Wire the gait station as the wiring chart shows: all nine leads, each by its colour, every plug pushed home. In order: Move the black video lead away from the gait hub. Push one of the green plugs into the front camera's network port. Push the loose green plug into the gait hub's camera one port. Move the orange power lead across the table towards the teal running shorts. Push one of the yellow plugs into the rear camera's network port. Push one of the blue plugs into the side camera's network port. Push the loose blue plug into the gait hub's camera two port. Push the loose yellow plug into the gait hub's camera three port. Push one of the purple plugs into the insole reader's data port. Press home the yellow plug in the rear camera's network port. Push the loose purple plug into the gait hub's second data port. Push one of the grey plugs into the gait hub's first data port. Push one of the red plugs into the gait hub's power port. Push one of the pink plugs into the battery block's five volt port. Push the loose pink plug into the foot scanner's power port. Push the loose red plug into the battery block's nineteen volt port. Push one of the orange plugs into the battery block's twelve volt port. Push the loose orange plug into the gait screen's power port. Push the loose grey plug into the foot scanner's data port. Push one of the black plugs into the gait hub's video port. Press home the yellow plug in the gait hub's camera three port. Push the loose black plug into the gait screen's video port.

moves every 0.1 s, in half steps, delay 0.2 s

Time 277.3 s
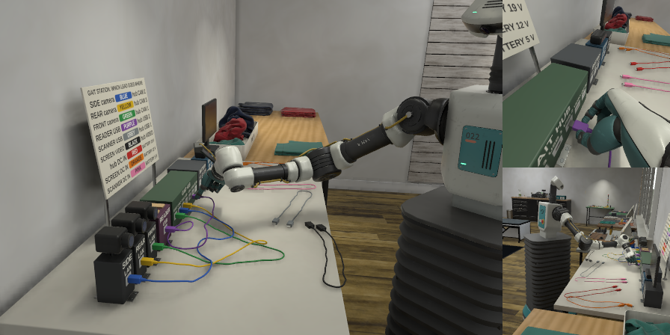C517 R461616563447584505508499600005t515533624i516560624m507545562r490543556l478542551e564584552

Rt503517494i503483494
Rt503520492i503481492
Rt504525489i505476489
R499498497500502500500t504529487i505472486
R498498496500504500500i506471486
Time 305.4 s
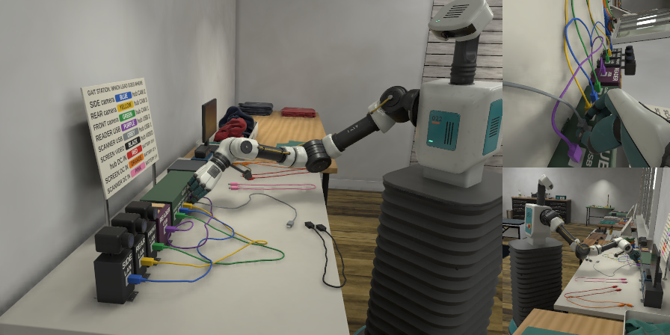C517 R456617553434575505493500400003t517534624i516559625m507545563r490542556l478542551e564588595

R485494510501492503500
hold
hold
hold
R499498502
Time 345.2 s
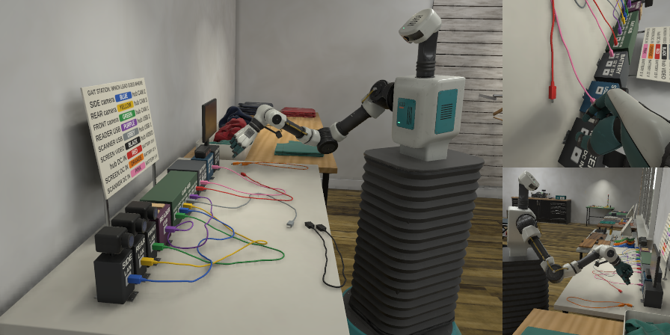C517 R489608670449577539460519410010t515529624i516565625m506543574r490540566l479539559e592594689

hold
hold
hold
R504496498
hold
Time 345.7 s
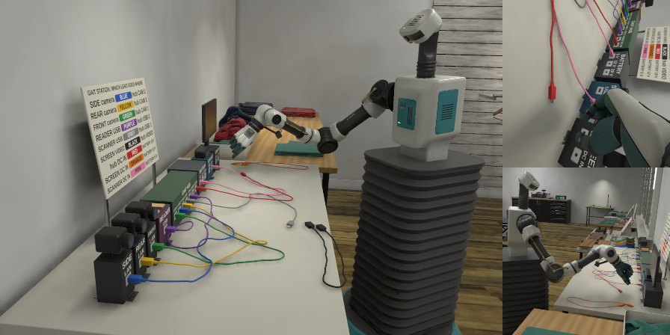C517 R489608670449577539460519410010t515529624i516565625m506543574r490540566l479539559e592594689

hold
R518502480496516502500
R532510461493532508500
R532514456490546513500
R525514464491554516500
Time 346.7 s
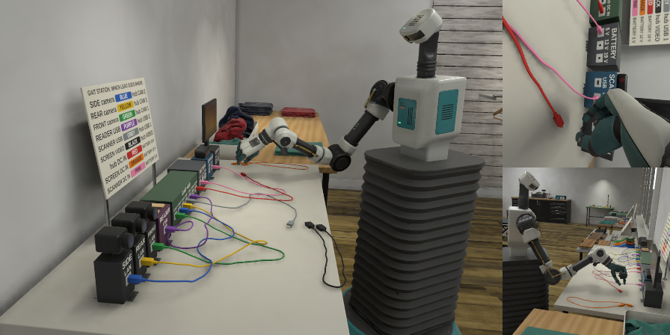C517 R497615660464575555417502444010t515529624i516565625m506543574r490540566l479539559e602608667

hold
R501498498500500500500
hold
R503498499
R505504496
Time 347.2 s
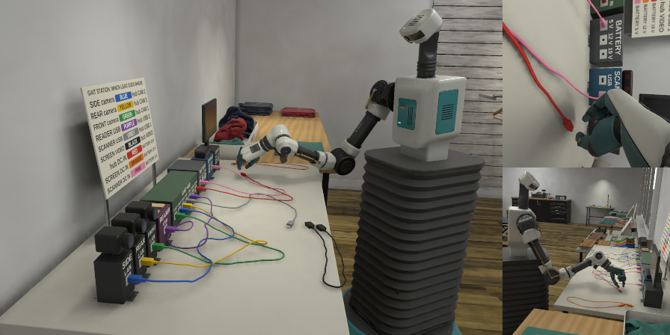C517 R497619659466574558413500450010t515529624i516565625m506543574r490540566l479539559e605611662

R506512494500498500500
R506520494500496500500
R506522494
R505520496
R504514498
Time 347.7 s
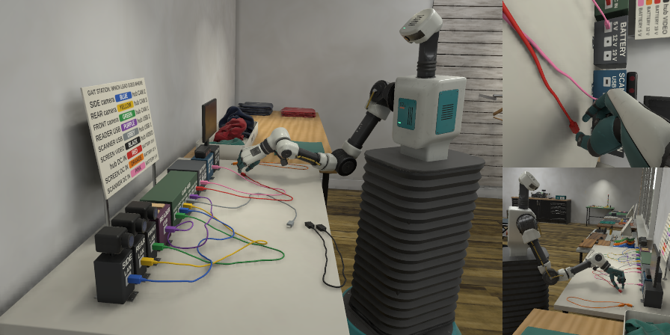C517 R498624658466575557414500448010t515529624i516565625m506543574r490540566l479539559e607612661

R503508499
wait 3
Ri499500500
Rt500504500i500496500
hold
Ri500495500
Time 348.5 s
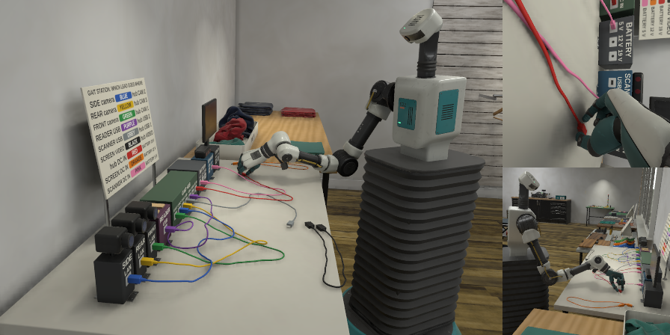C517 R498626658465574557414500448010t515529624i515564625m506543574r490540566l479539559e608612661

Rt500503501i501494500
Rt500503501i501494500
Rt500503500i501493499
R503498499t500506500i501493500
Rt500507498i501492498
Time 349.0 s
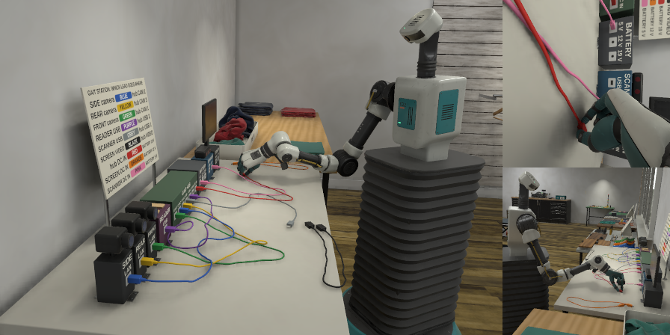C517 R498626658465574557414500448002t515534625i516559626m506544574r490540566l479539559e608612661

Rt501518493i503482492m500500498r500500498l500500498
Rt504528487i506472485m500500497r500500497l501500497
R503482499500496500500t504530486i506470484
R502454497500490500500m500500497r500500497l501501497
R493432480502476501500t504526489i505474488m500500497r500500497
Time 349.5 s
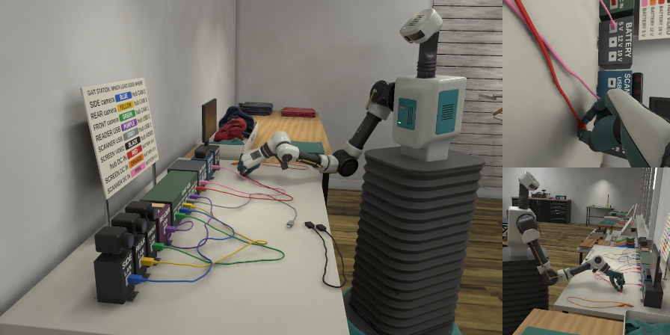C517 R498626658465575557415500448000t515536624i516557626m506544572r490540564l479539557e608612661

R480426447502458501500t503518494i503481493l500500498
R466444418501444498500t502515495i502484494m500500497r500500497l500500498
R456468396499438497500t503518493i504481492m500500497l500500498
R450490391498436499500t503521492i504478491r500501497l500501498
R449498392498436499500t504524490i504476489m500500497l500501498
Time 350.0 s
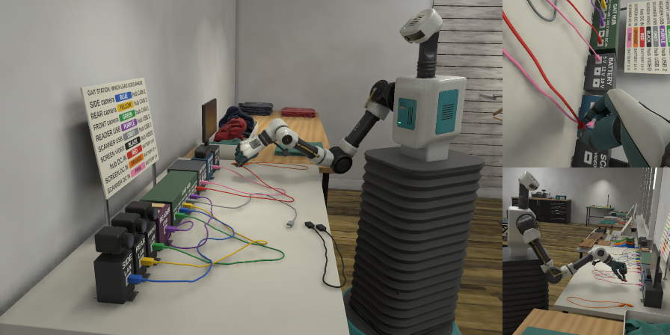C517 R492612645449574543437501422000t515536624i516557626m506544568r490540560l479540554e601609661

R446506409497440501500t505527488i502473486m501500497
R441516434496448502500t507529487i504470485r499501498l500501499
R444520466497464501500i505471485m500501498
R450514490499480502500l500501499
R467506502499492502500r500502499
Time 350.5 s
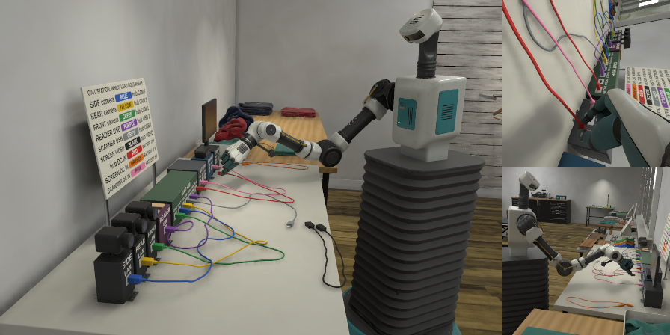C517 R477614621434574512483501401000t514536624i516557626m507544564r490541557l478541551e587599652

R486500504
R499496502t506526489i505474488
Rt505518493i503482492m500500499
Rt504514496i502486495
Rt503514495
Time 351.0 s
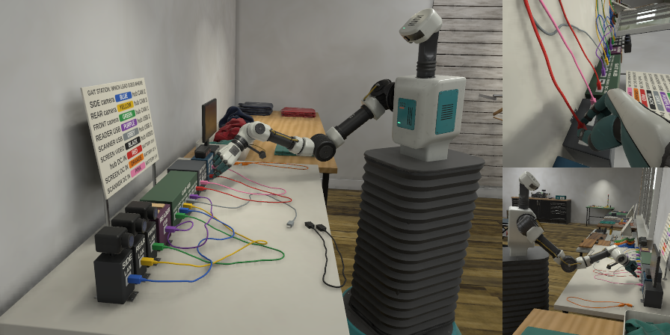C517 R471616620433574508489500401000t515536624i516557626m506545563r490543556l478542551e580593651

hold
R503498499
hold
hold
hold
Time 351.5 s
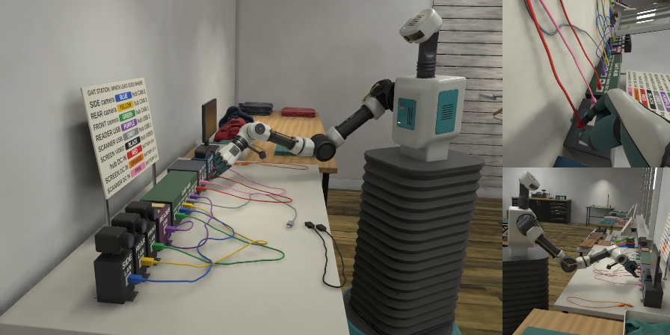C517 R471616620433574508488500401000t517536624i516558626m506545562r490543556l478542551e581593651

R501494503500488500500
R498492503499480497500
R495492504499484497500t501515495i503484494m500500501
R495496501t501514495i503485494
R497496501
Rt500514495
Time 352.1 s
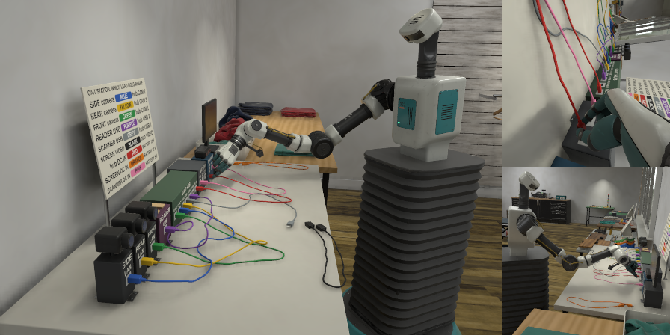C517 R470616621434575501498500400000t517536624i516558626m506545562r490543556l478542551e578590653

hold
hold
hold
R501498498
R498498499
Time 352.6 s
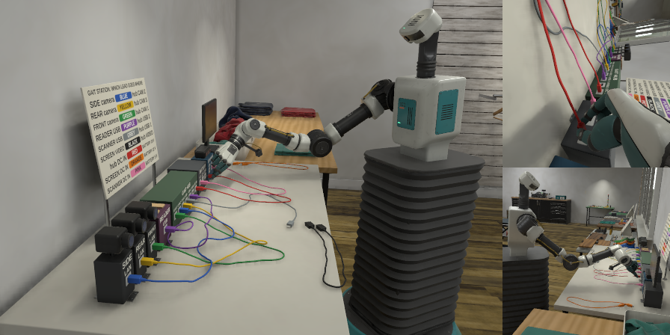C517 R469616621434575501499500400000t516536624i517557626m506545563r490543556l478542551e577589653

R495496501
R492496502
hold
R497494501t502517494i502482493
Rt502520493i503479492
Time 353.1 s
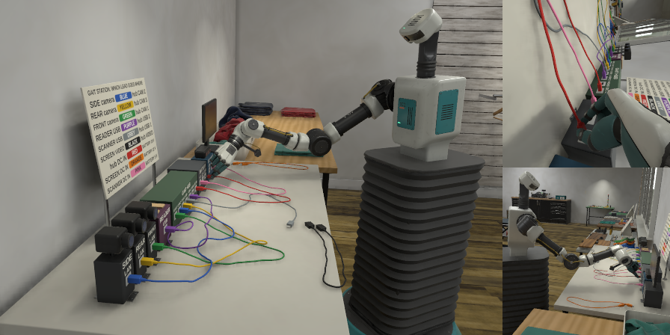C517 R468616621434575501499500400000t516536624i517557626m506545563r490543556l478542551e576587652

Rt502522491i503477490
Rt503529487i506471485
R496496502t505539478i509461475
R496496502t505540478i508460474
hold
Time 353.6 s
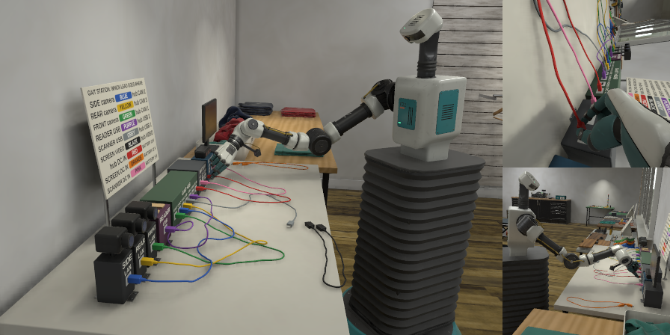C517 R468616621434575500499500400000t517537624i517557626m506545563r490543556l478542551e576587652

hold
hold
R495496504501500503500
R494496506501498503500
R489496507502496501500
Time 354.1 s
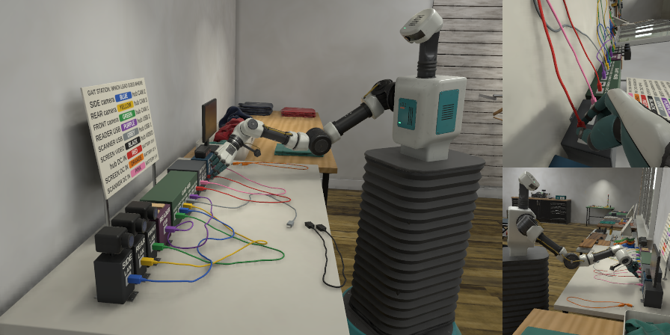C517 R468616621434575500499499400000t517537624i516557626m506545563r490543556l478542551e575587652

R484496507
R480496507501498503500t503538478
R476496509501498503500
R476498509501498503500
R482500508t495530482i510455472
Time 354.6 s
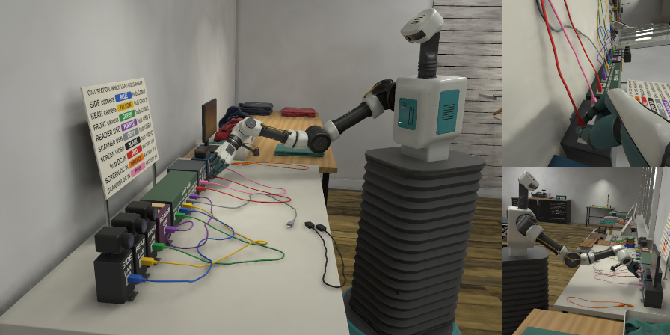C517 R467616621435576498502499400000t521540623i516559626m506545563r490543556l478542551e574584652

R490496506502494501500t490526485i510454471
R496492507501492503500t490526484i509457474
R500492504501494503500
hold
Rt487523487i508465479
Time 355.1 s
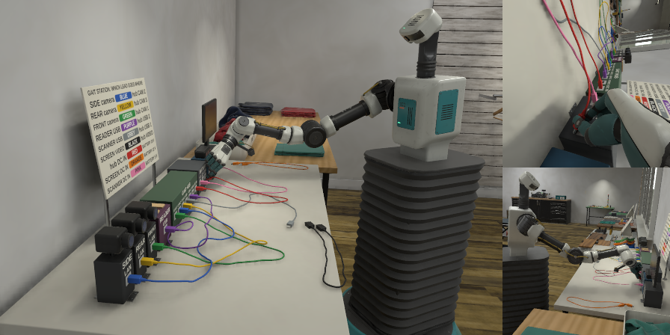C517 R463617623434575495507500400000t535549619i516556625m506545563r490543556l478542551e570578652

Rt482513494i504479488m500500499r500500499
Rt485494506i499503503m500501498r500501499l500501499
Rt486496505i500500502m500500499r500500499
Rt483479513i497516509m500498512r500497511l501497509
Rt482477512i497512507
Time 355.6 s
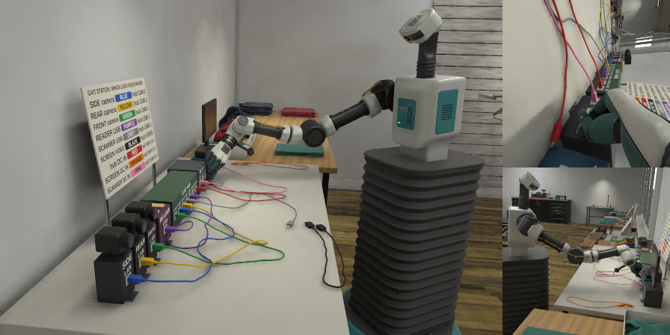C517 R463617623434575495508500400000t533563612i520537618m506546562r490544555l478542550e570578652

Rt483478511i498510505
R505496499t486474507i498515502r500500502l500500502
R513496498t488477504i498518501r500500501l500500501
R518496497500506500500i497517502
R524496495502522501500t493488501
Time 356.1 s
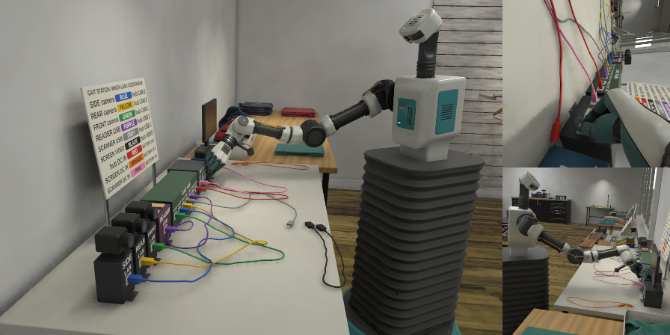C517 R463617623434575495508500400000t528551620i517548624m506543574r490540566l479539559e570578652

R525500493501542503500i499503500
R520506493501560503500
R514506496502570504500
R508506498501572505500
R506506497501570505500
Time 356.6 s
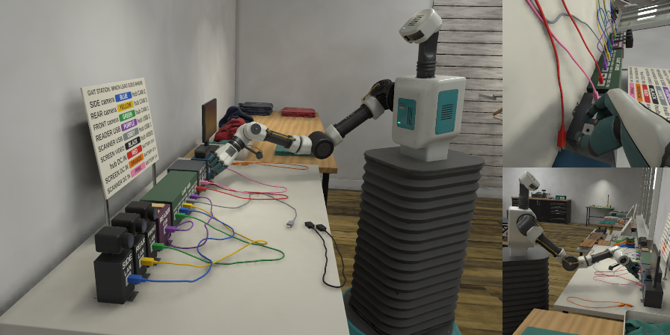C517 R468618623435575513480500402010t516529624i515564626m506543574r490540566l479539560e579592649

R506504497502556504500
R505498496504540505500
R503496499502524504500
hold
hold
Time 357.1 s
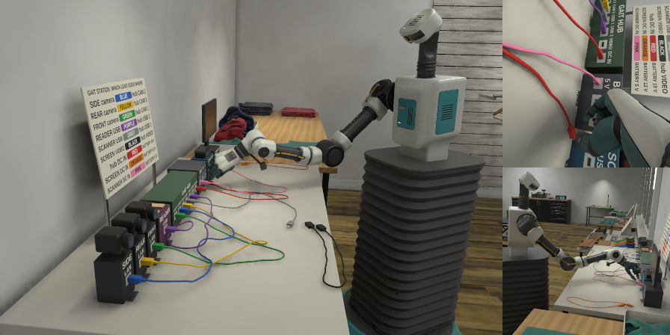C517 R469620624449573546433500426010t515529624i515565626m506543574r490540566l479539560e586595636

hold
hold
hold
R501498498
hold
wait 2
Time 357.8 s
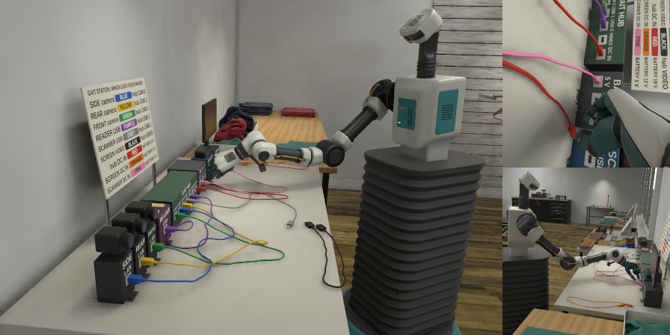C517 R469620624450572548430500429010t515529624i515565626m506543574r490540566l479539560e586595635

R500504500
R497514501
R497520501
R499518502
R500516500
R503512499
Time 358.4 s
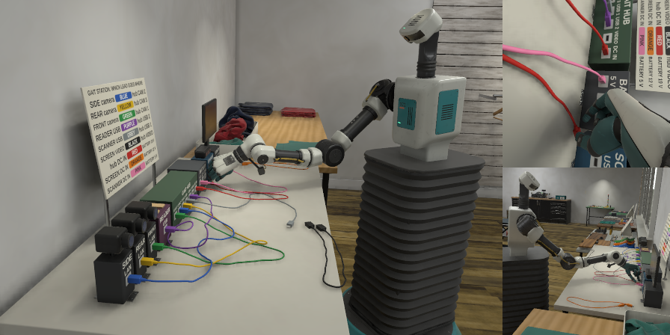C517 R468624624450572548430500429010t515529624i515565626m506543574r490540566l479539560e585595635

R503504499
hold
Rt500500501
hold
Rt500504500i500495500
Rt501505500i501494500
R504498498t501506500
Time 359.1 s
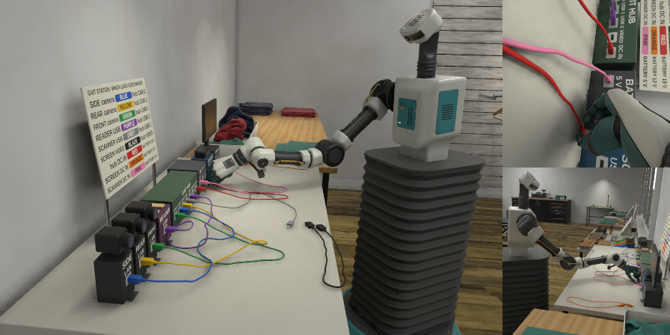C517 R468626624450572548430500429010t514529625i515565626m506543574r490540566l479539560e585595635

R507498492i501493499
R513498489501498498500t500504500i501493500
R526496492499488497500t500505500
R536494497499476497500t500505500i501494500
R542496503499468497500t500505500i501493499
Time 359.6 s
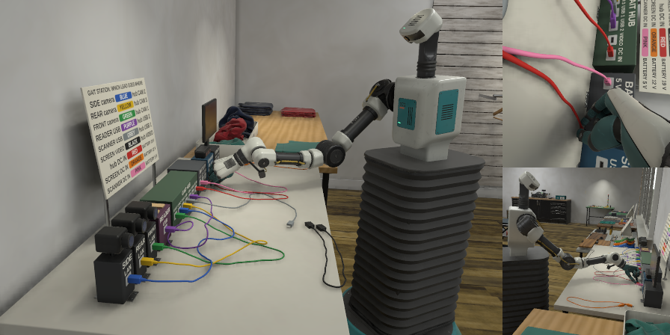C517 R470626623450572548431500428000t515536625i516557626m506543574r490540566l479539560e586595634

R543496501498466496500t500505500i501493498
R536498502498466496500t500507500i501493498
R527498501499470497500t500507499
R513498501498482499500t500506498r500500499
Rt501511496i502488496m500500498r500500498l500500498
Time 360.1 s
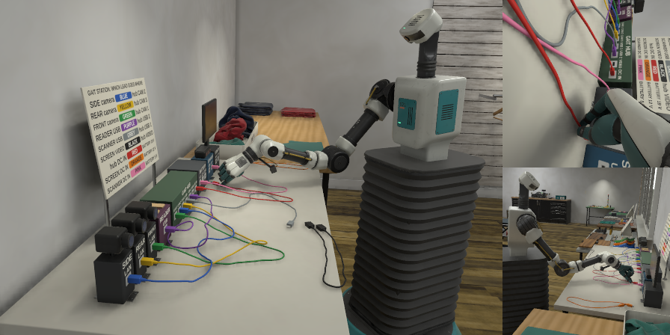C517 R479626623440574531454500411000t515540626i516554626m506543574r490540566l479539560e593603643

Rt502515494i503484494m500500497r500500497l501500497
R503498499m500500497r500500497
Rt501513495i502486495m500500497
R503498499t501506497i501492497m500500499
R503496499t501495499i499504499m500500502r500500502l500500501
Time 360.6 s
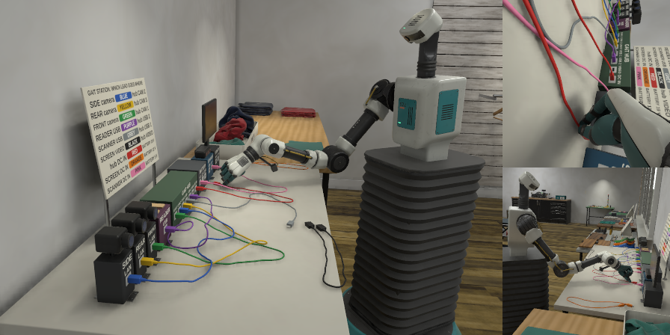C517 R480626622439574527459500409000t515543624i517552626m506543571r490540563l479539557e593604646

R503494499t501488500i499513500m500500504l500500502
R500490500t501488500i498516500
R488472505t501488500i499512500r500500502l500500502
R476456509500498500500t500495500i499504500
R468462512t500499500
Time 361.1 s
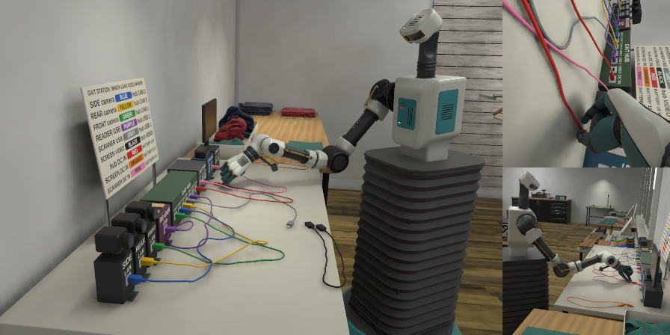C517 R479625623439574527459500409007t515531624i516563625m506543574r490540565l479539559e593604646

R468478512500498500500
R480490507
R495494501t500501500
hold
hold
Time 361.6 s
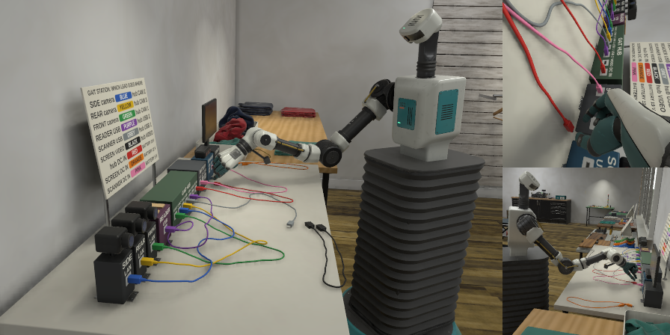C517 R472620625439575527460500408010t515529624i515565625m506544574r490540566l479539560e586598647

R505504499500498500500
R505514499
R507520499500498500500
R506522497500498500500
R505520499
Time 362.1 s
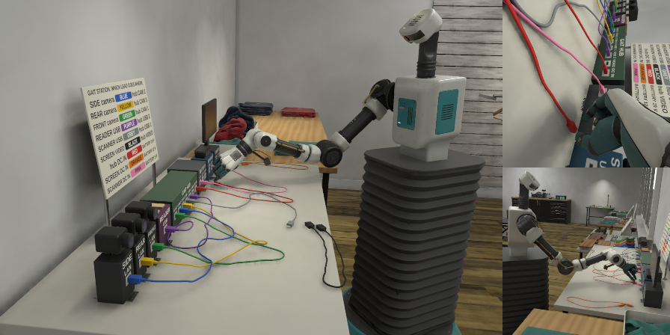C517 R473622625439575526461500408010t515529624i515564625m506544574r490540566l479539560e586599647

R505516499
R503506499
hold
hold
R503498499
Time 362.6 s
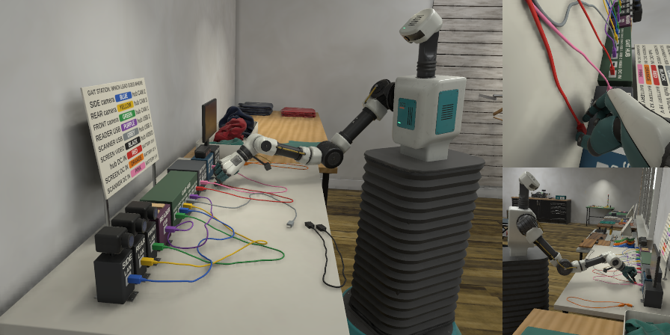C517 R473626625438575526462500408010t515529624i515564625m506544574r490540566l479539560e588600647

Rt500504500i500496500
hold
Ri500495500
Rt500504500i501494500
Ri501494500
Rt500504500i501493499
Rt500502500i501494499
